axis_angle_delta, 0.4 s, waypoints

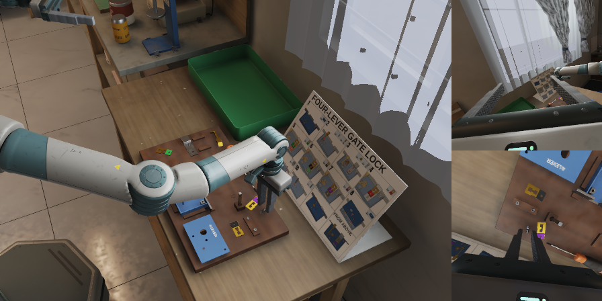R 618 -683 54, 0 0 -100, 12 99 0, 24. L 556 -101 513, 56 -83 -7, -83 -55 -12, 128. Base. Camera -52 -1135 1125, 51 47 -72, 67 -74 0

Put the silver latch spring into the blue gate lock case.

right position: -0.5 0.1 -1.8; rotation: 0.15 0.07 0.99 0.6
left position: 0.1 0.1 0.0; rotation: -0.79 -0.35 0.50 0.1
base: 0.0 0.0 0.0
